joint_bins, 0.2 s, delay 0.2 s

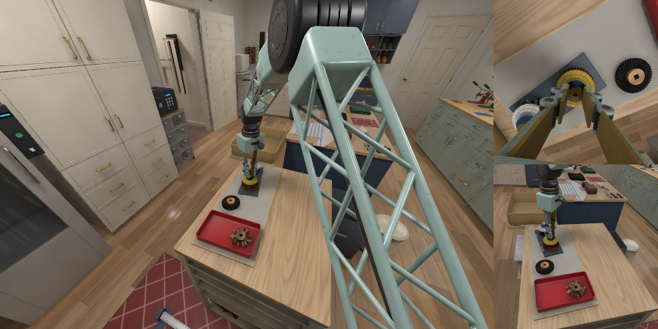R joints -35 44 86 0 50 158, 750 498 129, 0 0 -100, -83 55 0, 29. Torso joints 154. Camera 61 242 719, 75 30 -59, 37 -93 0

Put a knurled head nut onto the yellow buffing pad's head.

128 128 128 128 128 129 56 128
